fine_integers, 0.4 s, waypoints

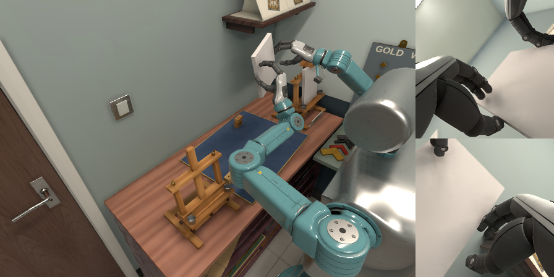R 545 -327 1298, 87 -1 -50, 48 30 82, 40, tips 15 19 125, 24 75 125, 7 74 126. L 529 -165 1296, 98 -4 20, 20 22 -95, 40, tips 15 -19 124, 24 -74 125, 6 -75 125. Base. Camera 79 583 1696, 55 -54 -64, -73 -68 -6
54504,-32671,129774,12944,17541,7336,4006,1482,1931,12461,2391,7458,12523,680,7415,12568,52928,-16537,129560,-8854,11716,-11412,4030,1504,-1917,12445,2372,-7431,12514,607,-7463,12545,0,0,0

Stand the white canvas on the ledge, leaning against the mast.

54452,-32583,129745,12886,17583,7355,4002,1496,1966,12463,2537,7561,12529,677,7371,12564,52907,-16673,129562,-8838,11704,-11457,3572,1896,-2385,12456,2369,-7436,12511,603,-7399,12469,-208,193,62
